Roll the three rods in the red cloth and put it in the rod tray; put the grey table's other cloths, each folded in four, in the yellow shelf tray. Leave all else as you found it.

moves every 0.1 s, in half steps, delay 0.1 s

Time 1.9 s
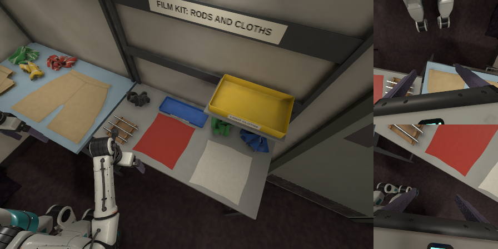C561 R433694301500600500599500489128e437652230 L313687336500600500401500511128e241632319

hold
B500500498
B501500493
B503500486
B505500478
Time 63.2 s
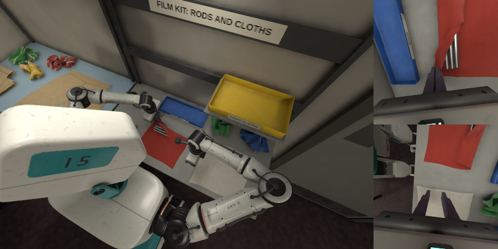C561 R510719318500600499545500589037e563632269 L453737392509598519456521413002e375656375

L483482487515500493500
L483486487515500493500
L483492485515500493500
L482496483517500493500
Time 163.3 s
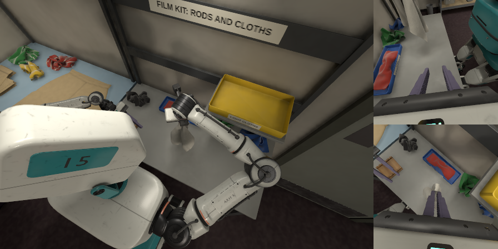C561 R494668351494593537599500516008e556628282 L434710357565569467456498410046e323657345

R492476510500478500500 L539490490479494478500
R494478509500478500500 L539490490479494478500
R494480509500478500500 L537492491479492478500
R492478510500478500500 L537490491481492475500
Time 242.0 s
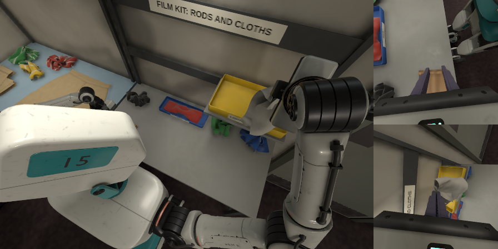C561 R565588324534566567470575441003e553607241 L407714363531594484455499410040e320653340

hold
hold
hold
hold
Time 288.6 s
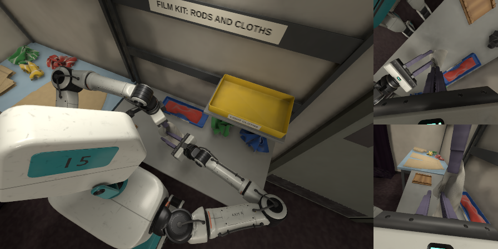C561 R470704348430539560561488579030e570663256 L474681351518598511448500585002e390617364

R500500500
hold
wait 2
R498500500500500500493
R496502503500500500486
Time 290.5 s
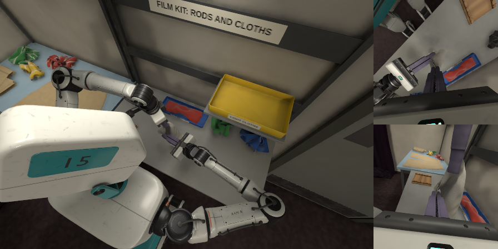C561 R469704349430539560561488579003e570664258 L474681351518598511448500585002e390617364

hold
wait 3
R502500500 L500500500500498500500
R504500499498500498500 L500498500498496498500
R504500497 L500498500496494499500
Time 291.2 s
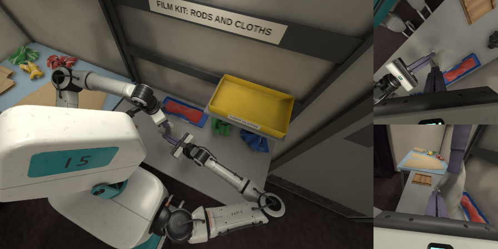C561 R469704349430539560561488579002e570664258 L474681351518598511447500585002e390617364

R502498498497500496500 L498498500496494501500
R504498497e500482502 L500498500496494501500
R504498497497498496500e501478504 L500498500496492499500
R505498497497498496500 L500500500496492499500
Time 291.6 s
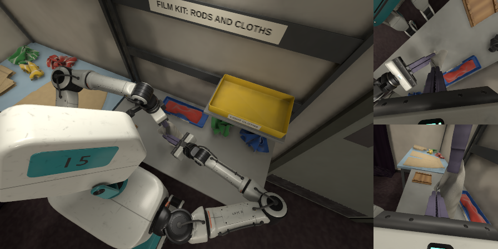C561 R470704348431541559560488579002e570661258 L474681351517598508443503582002e389617365

R505498497497500496500 L498498500496490499500
R507498495497500495500 L500496500494488499500
R507496495495498495500 L500496500492488500500
R507496496495498495500 L498498500492488500500
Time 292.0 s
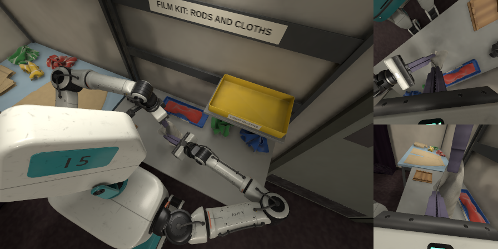C561 R471703347432545558560488579002e570659257 L474680351517598506436507577002e389617365

R507496496495500493500 L498498498492484500500
R509494494494500491500 L498496498490482500500e498496498
R511494494494498491500 L500494500488482500500
R511492494492498491500 L500494500488480500500
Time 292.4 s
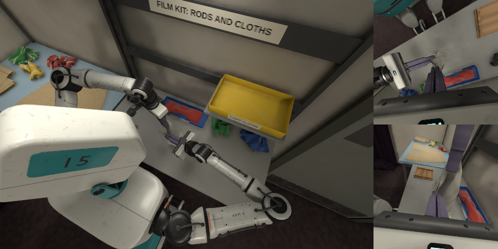C561 R473702346434551555558488580002e570655257 L473679351517599500428512568002e388618365

R513492493492498491500 L498496498488478500500
R513490493492498491500 L498496498485476499500
R513488493492498489500 L498496498485474499500
R515488493491498487500 L498494498484472499500
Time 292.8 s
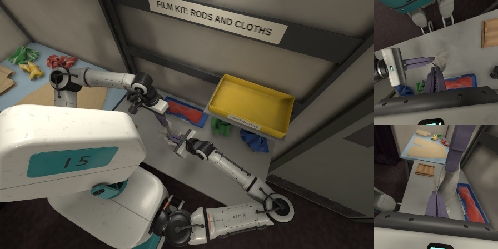C561 R476700345437559551557489582002e570652257 L473678350518598493417519553002e387618365

R515486491491498487500 L498492500484472499500
R515486491489498488500 L498494500482470500500
R517486493489498486500 L498494498481468498500e482500500
R517482493489498486500 L498494498481468498500
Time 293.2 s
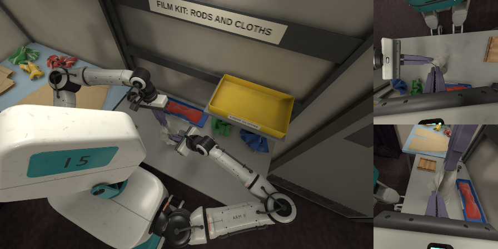C561 R480697343443568546554490583002e570648257 L472677350521597485408525530002e384620366

R515482491489498486500 L498492498482470500500
R511486494492498489500 L498494498485474499500
R509488496492498491500e494476509 L498496500490480500500
R507488496495498493500 L500496498490484500500
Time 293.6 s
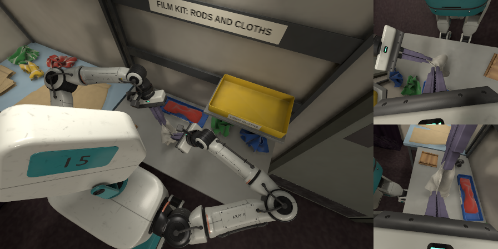C561 R483694341449576540552491585002e569643260 L472676350526594478404528506002e380620366

R507490496495500493500 L500496500490484500500
L500498500494490499500
hold
R500500500
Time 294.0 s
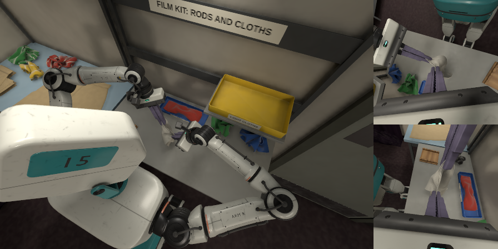C561 R484692341452579537552492585002e568639261 L472675350528593475404528496002e378621367

hold
hold
hold
R504494497497498496500 L498498500496492501500
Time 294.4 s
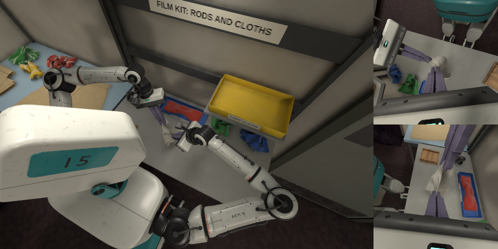C561 R484692341452579537552492585002e568639261 L472675350528593475404528496002e378621367

R505490497495498495500 L498496500492486500500
R507488496495500493500 L498496500490484500500
R507488496494500491500 L498496500490482500500
R511484496492498489500 L500496498485476499500
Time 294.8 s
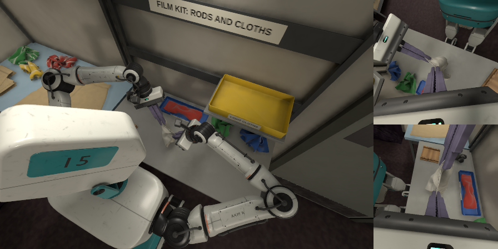C561 R485690340455582534551492586002e567637262 L472674350531591473405527485002e377622367

R513480495489498488500 L498494498483470497500e475500497
R511478496489498486500 L498492500482468500500
R511476496489498486500 L498492498482468500500
R511478496489498488500 L498494498482470500500
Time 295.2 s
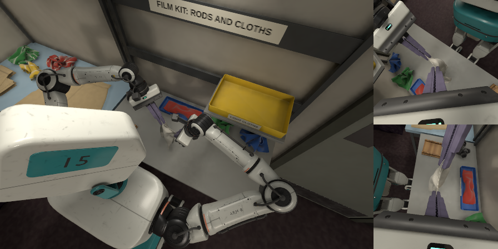C561 R488685339463589527549494587002e565632266 L471673349538587469411524460002e372622366

R511478496491498487500 L498492500484470499500
R509478496491498487500 L498492498484472499500
R509478496491498487500 L496494499484474499500
R508478498492498489500 L496496501485476499500
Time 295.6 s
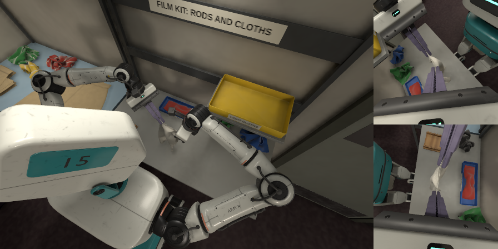C561 R490680338471593520547496588002e561627270 L471672349546583467423518439002e366623366

R505480497492498491500 L498496500487478498500
R505482497492498491500 L498494500488478500500e480496492
R506482499492498491500 L498494500488480500500
R506484499494500491500 L498496498490482500500
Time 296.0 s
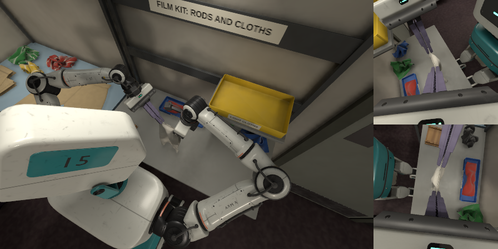C561 R491676338477596514546498589002e558623274 L471670349552579468435512425002e362624364

R506486499495500493500 L496498501492484500500
R504486499495500495500e485482505 L496498501492486500500
R504488499497498495500 L498498500492488500500
R504488499497498495500 L498498500494490501500
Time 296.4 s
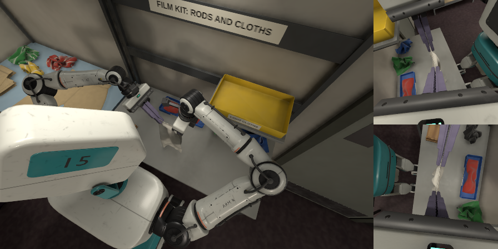C561 R492673338482598510546499589002e554619276 L470670349556576468445506417002e358624363

R502490500497500495500 L498498500496490501500
R502492500497500496500 L498498500496492501500
R502492500497500496500 L498500502496492501500
R502492500497500496500 L498500502496494501500
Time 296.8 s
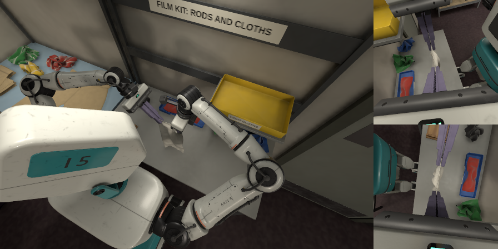C561 R492671338485599508545500589002e552617277 L470669349558575469451503413002e356624362

R502494500 L496500501498494500500
R502496500498498498500 L496500501498496500500
R502496500 L498500500498496500500
R502496500500500498500
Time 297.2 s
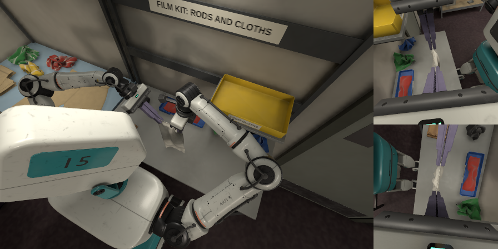C561 R492670338487599506544500590002e551616279 L470669349560574470455500411002e355625362

hold
hold
hold
hold
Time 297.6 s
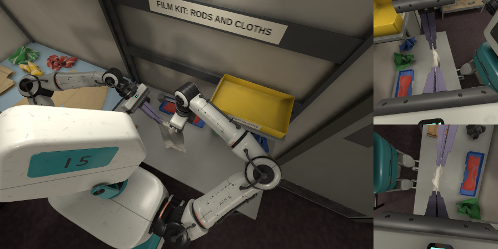C561 R492669338488599506545500589002e550615279 L470669349560574470456500410002e355625362

hold
hold
hold
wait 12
R502494500 L500496502502500500500
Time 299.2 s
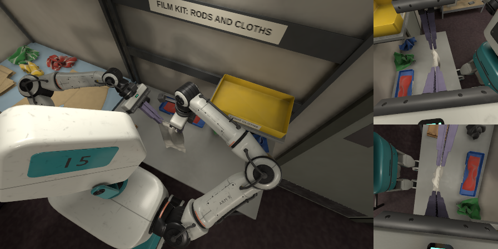C561 R492669338488599506545500589002e550615279 L470669349560574470456500410002e355625362

R504488499502500500500 L500492500504500499500
R506486499504498499500 L502488500e501484494
R505486497506498499500 L502486498504502499500e503484493
R507484496505500497500 L504484497506502499500e503488495
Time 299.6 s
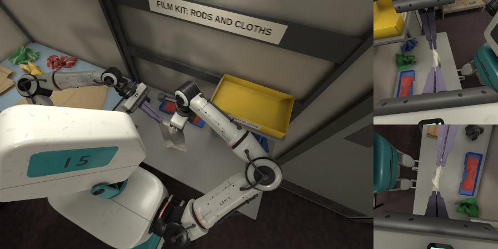C561 R493667337488599508544498590002e550615278 L471667348561574471456502410002e355623361

R507480496504502497500 L504482497506500499500
R507476496505500497500 L506480499508500498500
R509474496507500496500 L507476496508502498500
R511472496507500496500 L507472496508502498500
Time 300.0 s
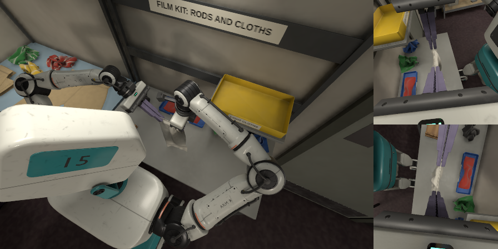C561 R494662337490599512544494590002e550613276 L472663348562574474456506411002e355621360

R511468494507500496500 L509468496509500496500
R513462493509500496500 L511464496511500496500
R515458493511500496500 L513460493511500496500
R517454493511500494500e498482472 L515456493513502495500
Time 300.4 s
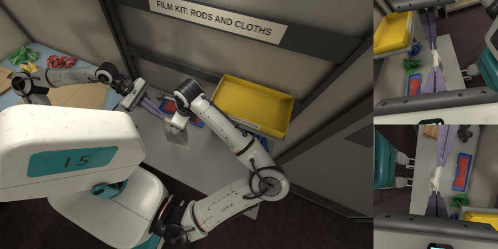C561 R497655336493598518544487589002e551611272 L475655346565573479456513411002e356617359

R519452492513500493500e496482470 L516452491515502495500
R518446490515500493500e498484468 L518446490515500495500
R520442490515500493500 L520442490517500493500
R524440489517502493500 L524440489519500492500
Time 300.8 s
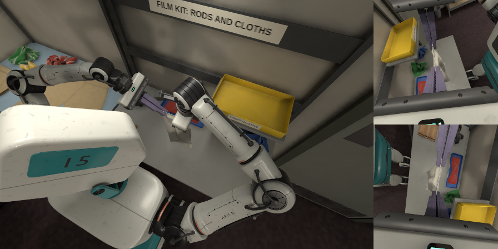C561 R501644334498596528543475587002e551608266 L479644344568572486457524413002e359612356

R526438487518500490500 L526438489519500492500e517462474
R529436484518500490500 L527434484518500490500e517462472
R530432486518500490500 L529432484518500490500e519464474
R532430487520500490500 L532432486520500490500e523466473
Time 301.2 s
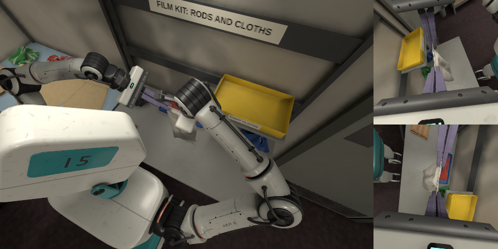C561 R506630331504591541541461582002e551606258 L485630341573569496459539418002e363604351

R536428489522500489500 L536428489522500489500e525466471
R541426490522500487500 L541426490524500487500e529466470
R545426491524502487500 L543426491524500487500e533468469
R548428495524502487500 L546426495524500487500e536470468
